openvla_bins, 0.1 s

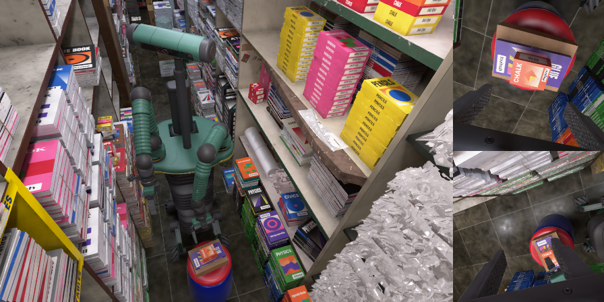R -358 274 1298, 2 87 50, -20 -49 85, 69. L -124 503 1549, 12 88 46, 90 -29 33, 110. Base. Camera 2130, 3 -71 -71

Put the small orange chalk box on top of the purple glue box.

done
